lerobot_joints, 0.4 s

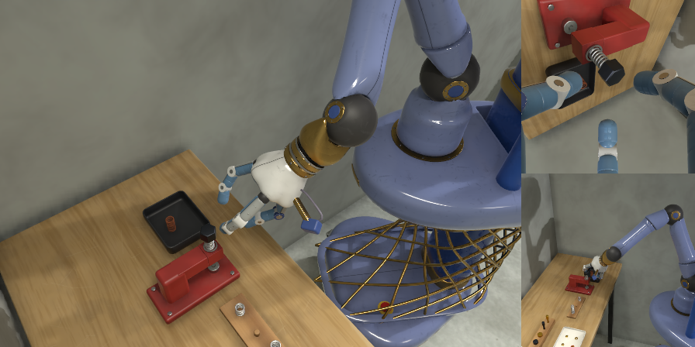R joints 9 25 61 116 99 -50 -79, 517 254 177, 66 -1 -75, 75 1 66, 49, tips 0 -33 147, 28 16 147, -28 16 147. Torso joints 473. Camera 526 709 771, -8 -67 -74, -99 12 0
{"j1.pos": 9.3, "j2.pos": 25.4, "j3.pos": 61.2, "j4.pos": 116.4, "j5.pos": 99.2, "j6.pos": -49.7, "j7.pos": -79.5, "grip.pos": 34, "thumb_x.pos": 0.0, "thumb_y.pos": -32.8, "thumb_z.pos": 146.6, "index_x.pos": 28.2, "index_y.pos": 16.1, "index_z.pos": 147.1, "middle_x.pos": -28.0, "middle_y.pos": 15.8, "middle_z.pos": 146.6, "t1.pos": 473.0}

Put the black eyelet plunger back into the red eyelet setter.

{"j1.pos": 13.9, "j2.pos": 17.6, "j3.pos": 67.2, "j4.pos": 117.5, "j5.pos": 109.3, "j6.pos": -49.5, "j7.pos": -85.0, "grip.pos": 34, "thumb_x.pos": 0.0, "thumb_y.pos": -32.4, "thumb_z.pos": 146.7, "index_x.pos": 28.8, "index_y.pos": 16.1, "index_z.pos": 147.1, "middle_x.pos": -28.8, "middle_y.pos": 16.1, "middle_z.pos": 147.3, "t1.pos": 472.9}
